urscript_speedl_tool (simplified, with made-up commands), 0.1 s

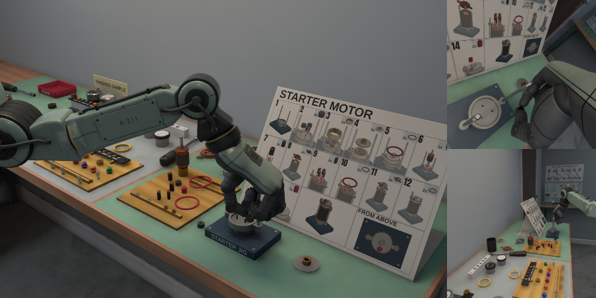R 48 498 745, -14 99 0, 96 13 -23, 1, tips 22 41 129, 24 68 131, 8 54 76, -13 51 68. Base. Camera 580, 0 42 91, 100 1 0

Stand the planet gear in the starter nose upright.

speedl(in_tool([0.017, -0.026, -0.180, -0.01, -0.10, -0.64]), a=5)
rq_move(255)
set_thumb([0.000, 0.000, 0.000])
set_index([0.000, 0.000, 0.000])
set_middle([0.000, 0.000, 0.000])
set_ring([0.000, 0.000, 0.000])
set_base([0.000, 0.000, 0.00])
